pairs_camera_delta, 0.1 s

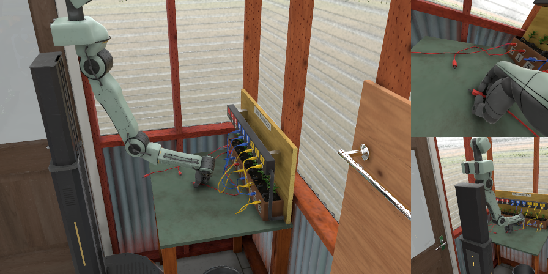R -45 252 1991, -30 80 51, 28 -44 85, 3, tips 22 39 128, 24 70 130, 8 52 89, -13 48 79. Base. Camera 1121, -2 -89 -45

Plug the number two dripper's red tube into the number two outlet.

position x=+0 y=-1 z=+0 grip=-2 thumb thumb_x=+0 thumb_y=+2 thumb_z=+0 index index_x=+1 index_y=-4 index_z=+0 middle middle_x=+0 middle_y=+0 middle_z=+0 ring ring_x=+0 ring_y=+0 ring_z=+0 | base forward=+0 left=+0 turn_left=+0.0
